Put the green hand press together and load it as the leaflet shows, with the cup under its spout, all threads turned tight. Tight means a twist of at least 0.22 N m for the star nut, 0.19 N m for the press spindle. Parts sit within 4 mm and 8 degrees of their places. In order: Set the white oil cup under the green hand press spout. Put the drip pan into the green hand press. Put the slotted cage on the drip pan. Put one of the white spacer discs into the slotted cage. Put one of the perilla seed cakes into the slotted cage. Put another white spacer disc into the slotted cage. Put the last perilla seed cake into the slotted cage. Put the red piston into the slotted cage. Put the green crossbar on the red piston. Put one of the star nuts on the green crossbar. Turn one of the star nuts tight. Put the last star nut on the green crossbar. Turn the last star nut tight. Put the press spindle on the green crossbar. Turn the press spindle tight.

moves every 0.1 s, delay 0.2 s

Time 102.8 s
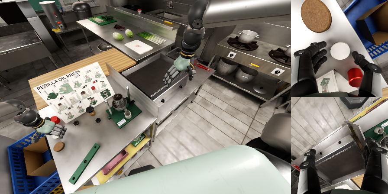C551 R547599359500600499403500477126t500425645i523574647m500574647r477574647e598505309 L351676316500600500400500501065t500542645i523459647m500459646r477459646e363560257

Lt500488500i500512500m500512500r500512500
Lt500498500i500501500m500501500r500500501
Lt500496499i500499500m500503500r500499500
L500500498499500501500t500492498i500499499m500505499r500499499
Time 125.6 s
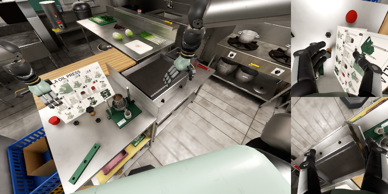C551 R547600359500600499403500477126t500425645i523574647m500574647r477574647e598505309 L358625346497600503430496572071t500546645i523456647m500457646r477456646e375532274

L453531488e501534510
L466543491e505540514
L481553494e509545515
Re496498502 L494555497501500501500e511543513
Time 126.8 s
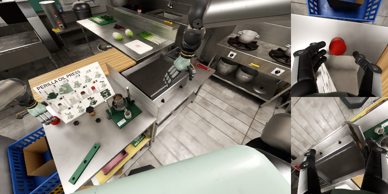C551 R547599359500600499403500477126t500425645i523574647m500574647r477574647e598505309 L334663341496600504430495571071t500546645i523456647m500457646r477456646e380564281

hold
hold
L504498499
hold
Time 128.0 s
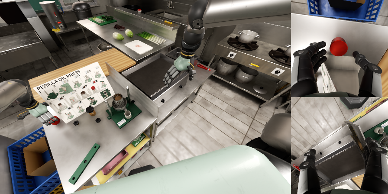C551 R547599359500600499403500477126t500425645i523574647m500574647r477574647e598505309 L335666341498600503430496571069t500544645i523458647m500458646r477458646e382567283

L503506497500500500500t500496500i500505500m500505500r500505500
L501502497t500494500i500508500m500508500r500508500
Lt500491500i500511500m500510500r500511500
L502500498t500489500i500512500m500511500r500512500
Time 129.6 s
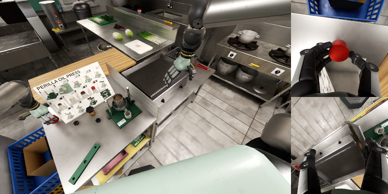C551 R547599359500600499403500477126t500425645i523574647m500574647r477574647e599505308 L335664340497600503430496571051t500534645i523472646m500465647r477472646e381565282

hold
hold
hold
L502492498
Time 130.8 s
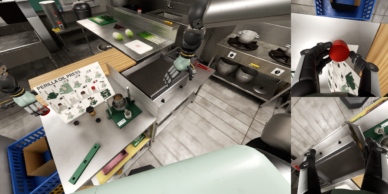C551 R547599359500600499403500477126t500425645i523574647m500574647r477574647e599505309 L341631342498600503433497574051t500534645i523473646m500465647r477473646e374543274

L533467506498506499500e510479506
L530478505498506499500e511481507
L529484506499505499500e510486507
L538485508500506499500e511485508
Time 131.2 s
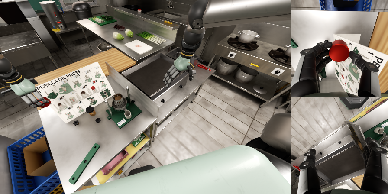C551 R547599359500600499403500477126t500425645i523574647m500574647r477574647e598505309 L354616344498600501439498579051t500534645i523473646m500465647r477473646e375532274

L549483510500508499500e514482510
L557484511499510499500
L562487512499510499500e521485516
L562490513500510499500e523486518
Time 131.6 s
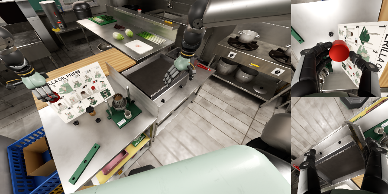C551 R547599359500600499403500477126t500425645i523574647m500574647r477574647e599505309 L374611349500600500449499586051t500534645i523473646m500465647r477473646e380526276

L562492513500510500500e524491519
L559495511500509500500e525496521
L556497511500509499500e526498521
L545498509500508499500
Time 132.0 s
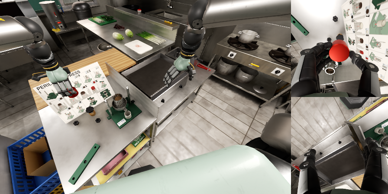C551 R547600359500600499403500477126t500425645i523574647m500574647r477574647e598505308 L401608355499600500463500593051t500534645i523473646m500465647r477473646e389521283

L535499506500506499500
L539500507500506499500
L548502509500508500500
L556505511501509500500
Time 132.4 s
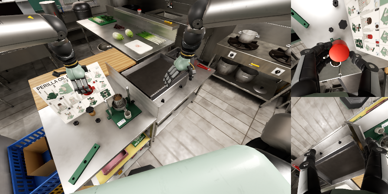C551 R547599359500600499403500477126t500425645i523574647m500574647r477574647e598505308 L419608359500600500473500596051t500534645i523473646m500465647r477473646e398520290

L559509512501509499500
L554518510500509499500
L545524508500508500500
L530526505501505500500
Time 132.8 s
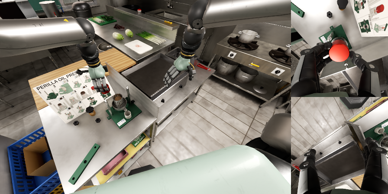C551 R547600359500600499403500477126t500425645i523574647m500574647r477574647e598505308 L444613364500600500487500599051t500534645i523473646m500465647r477473646e413524299

L515525501
L504517499
L499509498
L499503498500501500500
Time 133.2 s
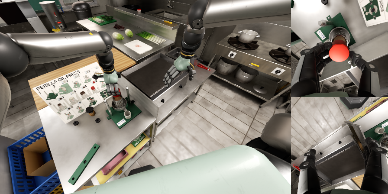C551 R547600359500600499403500477126t500425645i523574647m500574647r477574647e598505308 L453624366500600500491500600051t500534645i523473646m500465647r477473646e420531302

hold
L500498498
hold
hold
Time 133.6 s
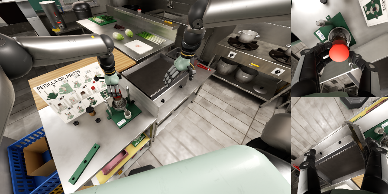C551 R547600359500600499403500477126t500425645i523574647m500574647r477574647e598505308 L453625366500600500492500600051t500534645i523473646m500465647r477473646e420532303

L499502498501500500500
L500506498502500501500
L500509498502500502500
L500510499e506503502
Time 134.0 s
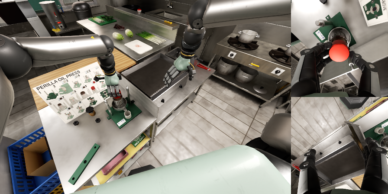C551 R547600359500600499403500477126t500425645i523574647m500574647r477574647e598505308 L453627366499600501492499600051t500534645i523473646m500465647r477473646e420532303

L500510498e505504502
L500508498
L499508498
L499508498
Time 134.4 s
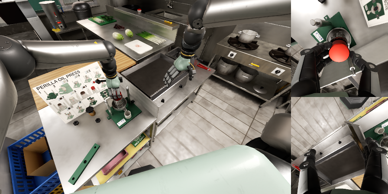C551 R547599359500600499403500477126t500425645i523574647m500574647r477574647e598505308 L453631366498600502492498600051t500534645i523473646m500465647r477473646e420534304

L500506498
L500504498
L499502498
hold
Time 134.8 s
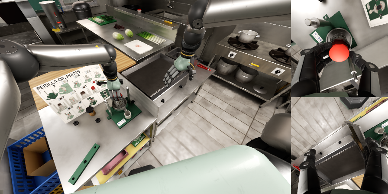C551 R547599359500600499403500477126t500425645i523574647m500574647r477574647e598505308 L453635366498600502492498600051t500534645i523473646m500465647r477473646e421536304

hold
hold
Li500503498r500502500
hold
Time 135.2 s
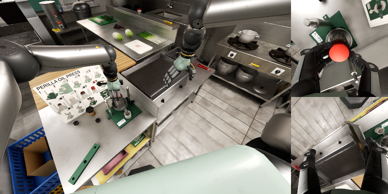C551 R547599359500600499403500477126t500425645i523574647m500574647r477574647e598505308 L453635366498600502492498600051t500534645i523473646m500465647r477473646e420536304

L497500498
hold
hold
Li500503500m500513498
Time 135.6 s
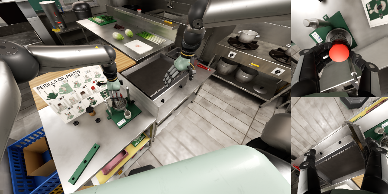C551 R547599359500600499403500477126t500425645i523574647m500574647r477574647e598505308 L453635366498600502492498600051t500534645i523473645m500465647r477473646e420536304

L499500499t500494499i500501500m500506499r500501500
L499500499500499500500t500501500i500499500m500500501r500499500
L499500498m500499500
Lt500501500r500499500
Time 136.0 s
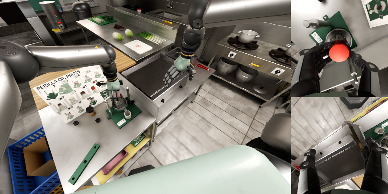C551 R547599359500600499403500477126t500425645i523574647m500574647r477574647e598505308 L452636366498600502491498600052t500534645i523472646m500464647r477472646e420536304

Lt500501500i500499500m500499500r500499500
Lt500502500i500498500m500499500r500498500
Lt500505500i500494500m500495500r500494500
Lt500508500i500490501m500493499r500489500
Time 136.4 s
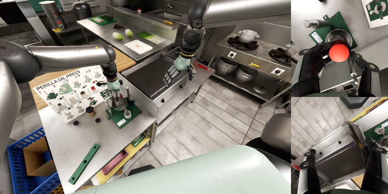C551 R547599359500600499403500477126t500425645i523574647m500574647r477574647e598505308 L452636366498600502491498600056t500536645i523471646m500463647r477471646e420536304

L499497498t500506500i500490501m500495499
L499492498t500503500m500498499
L498484497t500497500i500502500m500503500r500502500
L496471491500498500500t500495500m500505500
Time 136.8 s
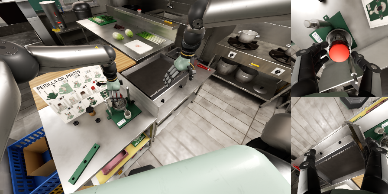C551 R547599359500600499403500477126t500425645i523574647m500574647r477574647e598505308 L452634366498600502491498600067t500542645i523461647m500458647r477461646e420536304

L492463482500495500500m500505500
L485467468500492499500t500496500m500505500
L481476458499489499500m500501500
L483487462499490499500t500493499i500504500m500503500r500504500
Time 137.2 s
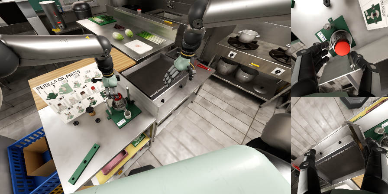C551 R547600359500600499403500477126t500425645i523574647m500574647r477574647e597505308 L449621358498600502484497599058t500538645i523465646m500462647r477464646e410527298

L486496469499491499500t500499500i500501500m500501500r500501500e479490485
L485503466499490499500i500499500m500502500e479490483
L483508459499488499500i500498500r500499500e471499480
L480516451499485499500
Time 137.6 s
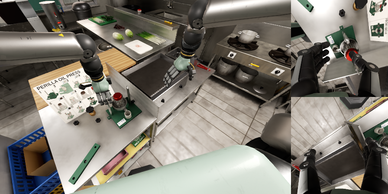C551 R547599359500600499403500477126t500425645i523574647m500574647r477574647e598505309 L442619343499600502469498595053t500535645i523466646m500464647r477466646e397522290

L476523445499483500500
L475529444499482500500
L478531449499483499500
L480533451499484500500
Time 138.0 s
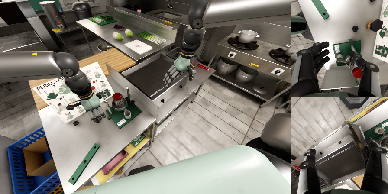C551 R547599359500600499403500477126t500425645i523574647m500574647r477574647e598505309 L433629321499600501446499584053t500536645i523465646m500465647r477465646e381528279

L483531457500485500500
L487526466500488500500
L489523472500490500500
L487527468500489500500
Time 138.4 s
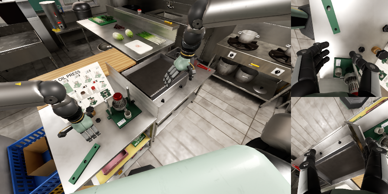C551 R547599359500600499403500477126t500425645i523574647m500574647r477574647e598505309 L425643303500600500429500570053t500536645i523465646m500465647r477465646e370538268

L483534460499487500500
L483536457500485500500e481534466
L483536459500485500500e483535462
L486530466500489501500e488527469
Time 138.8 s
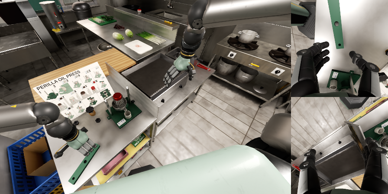C551 R547599359500600499403500477126t500425645i523574647m500574647r477574647e598505309 L418657287500600500416500555053t500536645i523465646m500465647r477465646e362550256

L491521477500493501500e493519478
L496514487500495500500e497513486
L499508494e498506493
L500503498e500503498
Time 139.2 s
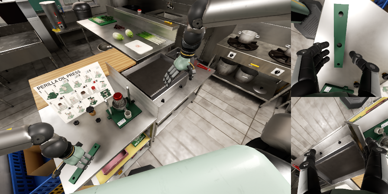C551 R547599359500600499403500477126t500425645i523574647m500574647r477574647e598505309 L414668277500600500410500543053t500536645i523465646m500465647r477465646e359559246

L500501499
hold
hold
hold
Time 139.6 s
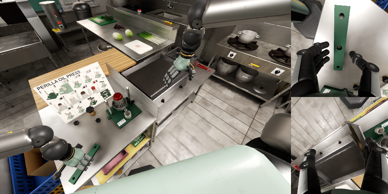C551 R547600359500600499403500477126t500425645i523574647m500574647r477574647e598505309 L413669277500600500410500543053t500536645i523465646m500465647r477465646e358560245

hold
L502499500
hold
L501499500
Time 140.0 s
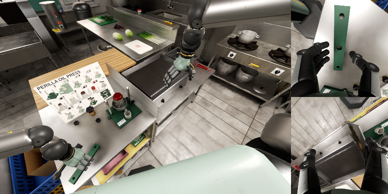C551 R547600359500600499403500477126t500425645i523574647m500574647r477574647e598505309 L413669277500600500410500543053t500536645i523465646m500465647r477465646e358560245

hold
hold
L501501499t500499500
L500508498500499500500t500497500i500504500m500504500r500504500
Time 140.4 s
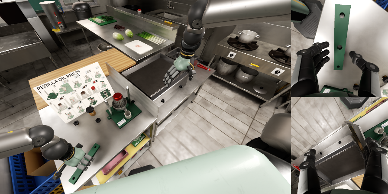C551 R547600359500600499403500477126t500425645i523574647m500574647r477574647e598505309 L414669277500600500410500543053t500536645i523465646m500465647r477465646e358560245

L498516496t500496500i500502500m500502500r500502500
L499517496501499500500t500488497i500506499m500506499r500506499
L500513498t500498500i500502500m500502500r500502500
L500508499t500496500i500505500m500505500r500505500
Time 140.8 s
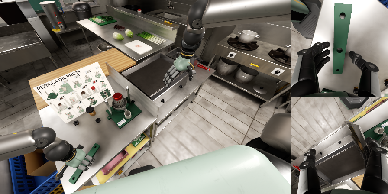C551 R547600359500600499403500477126t500425645i523574647m500574647r477574647e598505309 L413675276500600500409500542047t500532645i523467646m500467647r477468646e359563245

L500504499t500496501i500506501m500507500r500506501
Lt500492500i500510500m500510500r500510500
Lt500490500i500511500m500511500r500511500
Lt500496499i500502500m500502500r500502500
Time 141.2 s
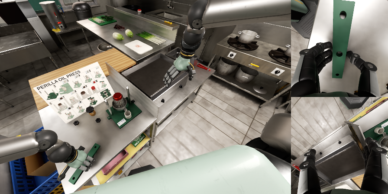C551 R547600359500600499403500477126t500425645i523574647m500574647r477574647e598505309 L413677276500600500409500541035t500527645i523474647m500474646r477474647e359564245

Lt500487495i500504498m500505498r500505498
Lt500478490i500509496m500509496r500509496
Lt500475490i500512496m500512496r500512496
Lt500475490i500513496m500514496r500514496
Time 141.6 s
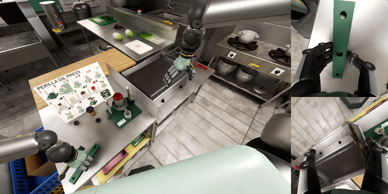C551 R547600359500600499403500477126t500425645i523574647m500574647r477574647e598505309 L413677276500600501409500541031t500524644i523476646m500476646r477476646e359564245

L501496499
L501492499t500476490
L501486500
L501481500
